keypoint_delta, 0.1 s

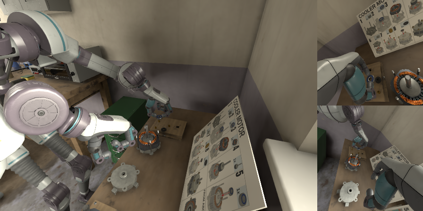R -138 340 305, 0 100 0, 79 0 62, 21, tips 24 29 134, 25 87 136, 8 54 93. L -14 431 618, -4 100 1, -100 -4 1, 12, tips 24 -35 133, 26 -79 136, 9 -55 80. Base. Camera 535, -2 51 86, 100 4 0

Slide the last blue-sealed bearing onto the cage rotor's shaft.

R500500500497499497504499502t500499500i500500499m500500500 L488485476512501503486500496t500489495i502512495m500500500 B500500500
